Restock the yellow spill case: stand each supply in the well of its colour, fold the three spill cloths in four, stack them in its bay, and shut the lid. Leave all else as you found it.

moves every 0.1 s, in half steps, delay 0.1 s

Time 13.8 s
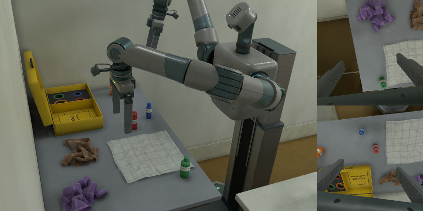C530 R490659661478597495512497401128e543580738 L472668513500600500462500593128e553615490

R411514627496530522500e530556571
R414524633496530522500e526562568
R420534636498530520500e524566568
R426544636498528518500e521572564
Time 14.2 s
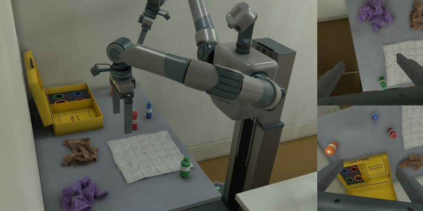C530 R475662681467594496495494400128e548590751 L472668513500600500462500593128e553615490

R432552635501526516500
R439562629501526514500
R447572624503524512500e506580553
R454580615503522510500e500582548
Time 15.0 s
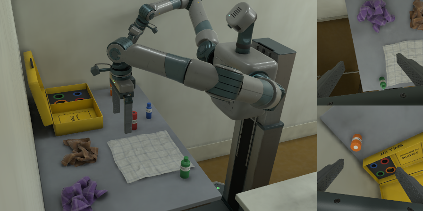C530 R456686720455589505472492404128e552617770 L472668513500600500462500593128e553615490

R475590556508508503500e478578524
R476586544508506503500e474574520
R479582534508504503500e473570516 L504498498
R482574527508502503500e473564512
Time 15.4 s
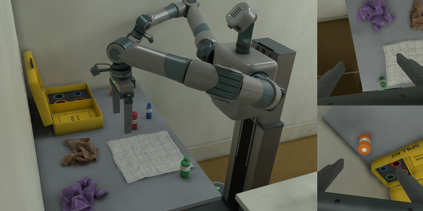C530 R451701730454588510468495405128e550630775 L472668513500600500462500593128e553615490

R484568519508500503500e475558510
R487558513e475550506
R489550507506498502500e478546504
R490542505e480538502
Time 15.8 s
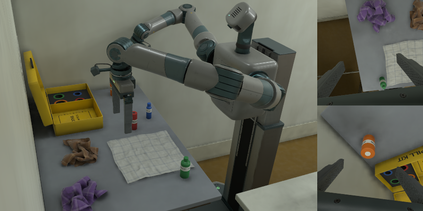C530 R448713733453587514468498405128e546639776 L472668513500600500462500593128e553615490

R492534501504498500500e480530500
R494524501504498500500e482520498
R498514500e486516499
R502506500
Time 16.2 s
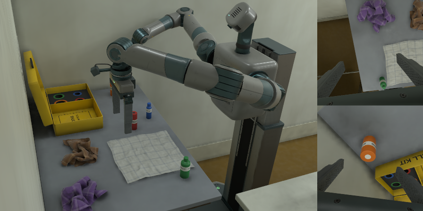C530 R447718734453587515469500405128e544644777 L472668513500600500462500593128e553615490

hold
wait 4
R504496498
R504494496
hold
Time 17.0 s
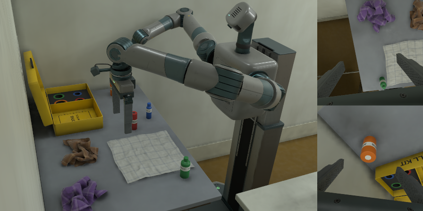C530 R447719734453587515469500405128e543645777 L472668513500600500462500593128e553615490

hold
hold
R502500500500500500460
R498516504500500500460
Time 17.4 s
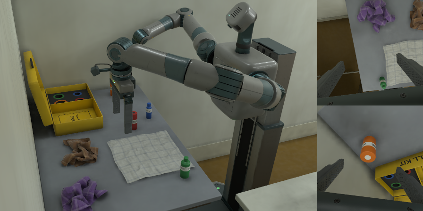C530 R447719733453587515469500405128e543645777 L472668513500600500462500593128e553615490

R493538507500500502472
R489562511
R485578515
R481586514
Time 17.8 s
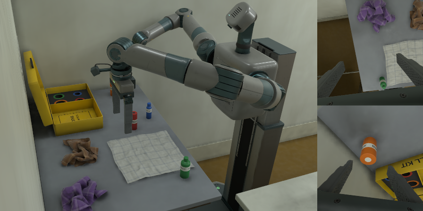C530 R446724734452587515469500405085e542646777 L472668513500600500462500593128e553615490

R477586516
R471584516502502500500
R467580513
R469566511
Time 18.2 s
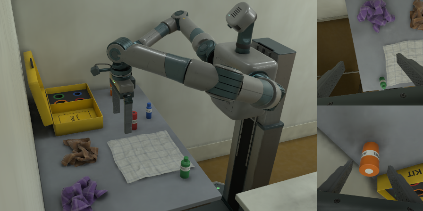C530 R441739737452587515469500405085e537650776 L472668513500600500462500593128e553615490

R475550508
R486528505
hold
hold
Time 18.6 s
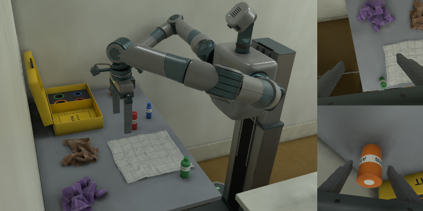C530 R436749739453587516468500405085e532655774 L472668513500600500462500593128e553615490

hold
R502496500500500500495
hold
R502496498500500500495
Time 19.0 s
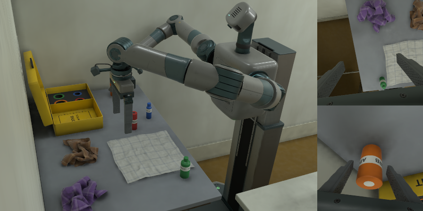C530 R436749739452586516468500405080e531656774 L472668513500600500462500593128e553615490

hold
R502498498500500500495
hold
R502498500500500500495
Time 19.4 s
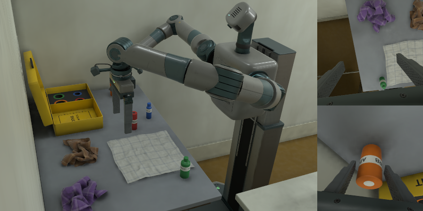C530 R436749739453587516468500405070e531656774 L472668513500600500462500593128e553615490

hold
R502496500500500502495
hold
R504496498500500500495
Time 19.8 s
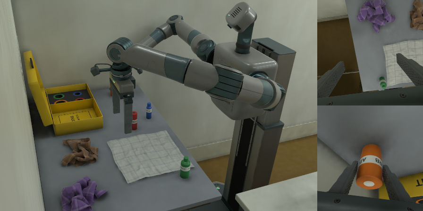C530 R436749739453587516468500405060e531656774 L472668513500600500462500593128e553615490

hold
R502498498500500500495
hold
R502498500500500500495
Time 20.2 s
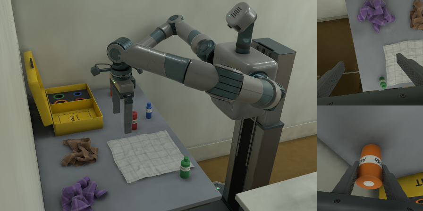C530 R436749739453587516468500405053e531656774 L472668513500600500462500593128e553615490

hold
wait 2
R500472496
R499442494
R495406490
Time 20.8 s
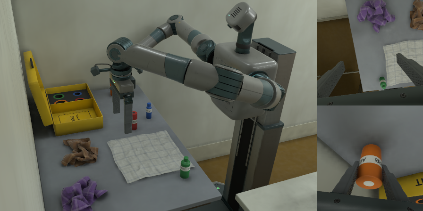C530 R436748739453587516468500405053e532656774 L472668513500600500462500593128e553615490

R493386483
R480382474
R463392465500498502500
R436420450500496502500
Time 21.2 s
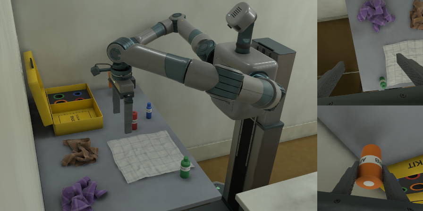C530 R434730736453587516468500405053e534653775 L473668513500600500462500593128e553615490

R417450439500494502500
R404474430500492500500
R398488427500492500500
R396494427500492502500e390578428
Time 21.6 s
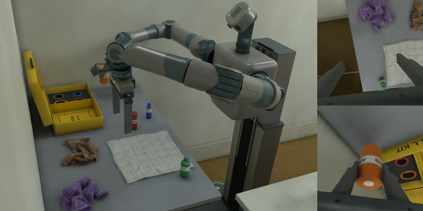C530 R420722727453587514472500404053e522662770 L472668513500600500462500593128e553615490

R398496427502492502500e394566423
R398496427502492504500
R398494427502492504500
R396496427500494502500
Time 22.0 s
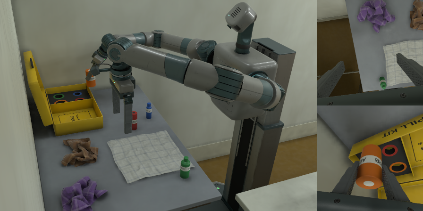C530 R403722715452587512476500403053e505674759 L472668513500600500462500593128e553615490

R396496427500494502500
R396496427500492502500
R396496429502492504500
R393500435
